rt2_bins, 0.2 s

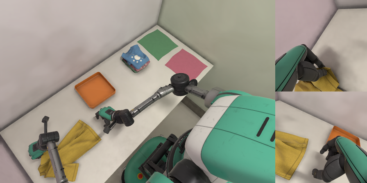R 473 137 98, 7 30 -95, 100 -1 8, 29, tips 15 16 124, 15 78 125, 7 43 74, -10 40 66, -22 39 60. L 582 437 52, -2 -5 -100, -47 -88 5, 0, tips 15 -38 125, 17 -52 126, 7 -45 63, -10 -43 56, -22 -42 51. Base. Camera 204 251 992, 26 -39 -88, -72 -69 10

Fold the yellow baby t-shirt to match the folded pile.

0 128 128 128 128 128 128 177 128 128 128 128 128 128 128 128 128 128 128 128 128 128 128 135 129 131 128 128 121 255 128 128 128 128 128 128 128 128 128 128 128 128 128 128 128 128 128 128
